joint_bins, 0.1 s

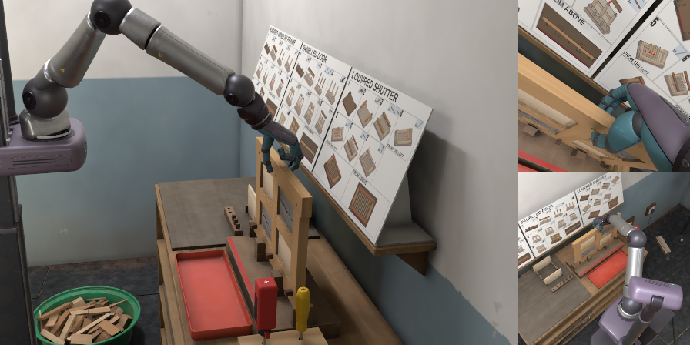R joints 46 47 19 74 13 30 -44, 632 -311 1119, 0 0 -100, 100 -5 0, 35, tips 15 21 125, 24 72 125, 6 72 125, -10 40 66, -21 40 59. Torso joints 839. Camera 156 -1708 1653, 27 90 -35, 96 -28 3

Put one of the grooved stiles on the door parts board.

128 128 128 128 128 128 128 72 128 134 128 126 126 128 126 126 129 128 128 128 128 128 128 128
